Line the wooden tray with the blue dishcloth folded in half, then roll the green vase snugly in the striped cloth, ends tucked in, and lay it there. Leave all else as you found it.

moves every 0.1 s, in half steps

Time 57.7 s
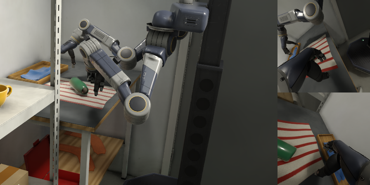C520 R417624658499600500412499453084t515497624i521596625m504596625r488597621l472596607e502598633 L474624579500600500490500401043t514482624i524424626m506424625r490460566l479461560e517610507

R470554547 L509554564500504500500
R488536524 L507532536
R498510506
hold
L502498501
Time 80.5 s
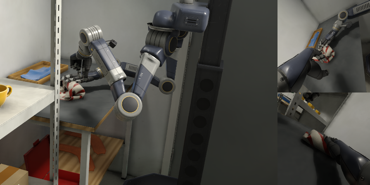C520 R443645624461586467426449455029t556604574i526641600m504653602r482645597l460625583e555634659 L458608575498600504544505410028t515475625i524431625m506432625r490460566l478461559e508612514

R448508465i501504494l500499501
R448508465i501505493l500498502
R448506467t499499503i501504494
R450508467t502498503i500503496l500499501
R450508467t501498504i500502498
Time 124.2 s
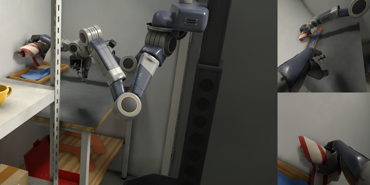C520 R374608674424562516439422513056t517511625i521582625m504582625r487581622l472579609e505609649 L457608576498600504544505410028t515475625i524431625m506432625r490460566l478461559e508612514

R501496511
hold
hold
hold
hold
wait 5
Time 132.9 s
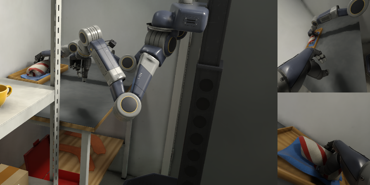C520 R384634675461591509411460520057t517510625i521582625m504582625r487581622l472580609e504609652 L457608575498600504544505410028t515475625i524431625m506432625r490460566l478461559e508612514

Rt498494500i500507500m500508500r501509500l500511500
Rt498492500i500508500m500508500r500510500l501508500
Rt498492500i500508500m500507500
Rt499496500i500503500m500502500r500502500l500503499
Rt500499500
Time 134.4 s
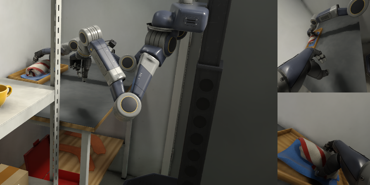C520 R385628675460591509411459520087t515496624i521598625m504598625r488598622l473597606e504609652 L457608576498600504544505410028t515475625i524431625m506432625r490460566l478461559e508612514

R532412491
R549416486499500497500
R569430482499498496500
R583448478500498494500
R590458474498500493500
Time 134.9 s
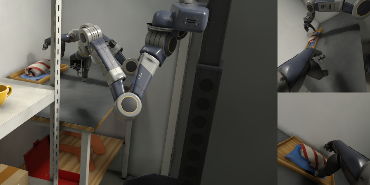C520 R402609670463592508410462520087t515495624i521598625m504598625r488598622l473597606e508612646 L457608575498600504544505410028t515475625i524431625m506432625r490460566l478461559e508612514

R593462473498500493500t500500501
R588466475500500494500
R576470480500500494500e521510481
R545482489
R516494497499500497500
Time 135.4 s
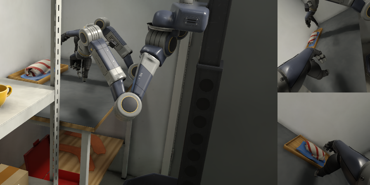C520 R421602665466594508408465520087t515495625i521598625m504598625r488598622l473597606e515616642 L457608575498600504544505410028t515475625i524431625m506432625r490460566l478461559e508612514

hold
hold
hold
hold
hold
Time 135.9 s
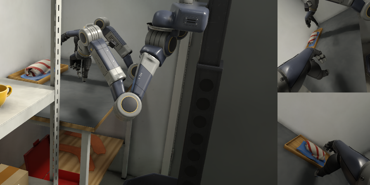C520 R420602665467594507408466520087t515495625i521598625m504598625r488598622l473597606e515616642 L457608575498600504544505410028t515475625i524431625m506432625r490460566l478461559e508612514

hold
hold
hold
hold
hold
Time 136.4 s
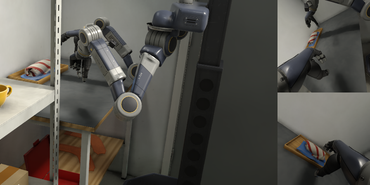C520 R420602665467594507408466520087t515495625i521598625m504598625r488598622l473597606e515616642 L457608575498600504544505410028t515475625i524431625m506432625r490460566l478461559e508612514

done
